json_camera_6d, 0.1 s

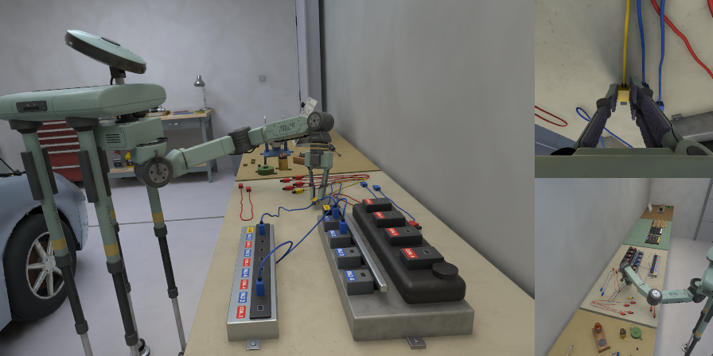R 168 58 1176, -4 100 5, 89 6 -44, 18. Base. Camera 447, -8 -95 -29
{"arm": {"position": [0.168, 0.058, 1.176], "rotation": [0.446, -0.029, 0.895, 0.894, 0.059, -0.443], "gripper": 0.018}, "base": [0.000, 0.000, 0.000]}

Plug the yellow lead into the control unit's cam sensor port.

{"arm": {"position": [0.160, 0.026, 1.155], "rotation": [0.522, -0.101, 0.847, 0.853, 0.083, -0.515], "gripper": 0.000}, "base": [0.000, 0.000, 0.000]}
